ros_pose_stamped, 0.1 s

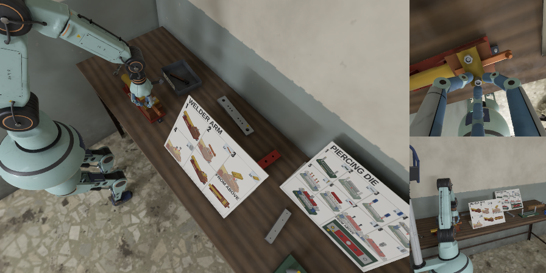R 395 -100 104, -1 0 -100, -72 -70 0, 21, tips 0 -19 147, 16 9 147, -16 10 147. Base. Camera 213 -737 930, 32 36 -88, 81 -59 6
pose: {position: {x: 0.3949, y: -0.1000, z: 0.1039}, orientation: {x: 0.921, y: -0.389, z: -0.003, w: 0.001}}
gripper: {position: 0.0213}
thumb: {thumb_x: 0.0000, thumb_y: -0.0187, thumb_z: 0.1472}
index: {index_x: 0.0156, index_y: 0.0093, index_z: 0.1467}
middle: {middle_x: -0.0164, middle_y: 0.0096, middle_z: 0.1469}
base: {forward: 0.0000, left: 0.0000, turn_left: 0.000}

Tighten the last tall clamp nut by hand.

pose: {position: {x: 0.3948, y: -0.1000, z: 0.1038}, orientation: {x: 0.990, y: -0.143, z: -0.006, w: -0.001}}
gripper: {position: 0.0215}
thumb: {thumb_x: 0.0000, thumb_y: -0.0188, thumb_z: 0.1472}
index: {index_x: 0.0163, index_y: 0.0094, index_z: 0.1467}
middle: {middle_x: -0.0170, middle_y: 0.0095, middle_z: 0.1470}
base: {forward: 0.0001, left: 0.0000, turn_left: 0.000}
